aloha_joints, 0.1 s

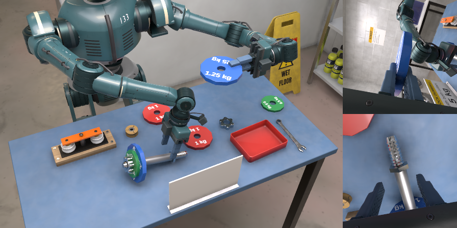R joints 94 -14 -111 55 -81 89 -23, 482 68 70, 1 -27 -96, 100 1 1, 60. L joints 53 59 -29 76 -27 88 -158, 479 287 346, 0 -100 -1, -2 1 -100, 14. Torso joints 408. Base. Camera 1267 -283 1056, -66 30 -69, 42 91 0
[0.932, 1.030, -0.513, 1.334, -0.473, 1.529, -2.752, 0.13, 1.638, -0.248, -1.937, 0.966, -1.413, 1.545, -0.395, 0.55, 0.408, 0.000, 0.000, 0.000]

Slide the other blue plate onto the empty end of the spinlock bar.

[0.923, 1.029, -0.504, 1.339, -0.455, 1.519, -2.755, 0.00, 1.640, -0.245, -1.936, 0.975, -1.413, 1.544, -0.390, 0.55, 0.409, 0.000, 0.000, 0.000]
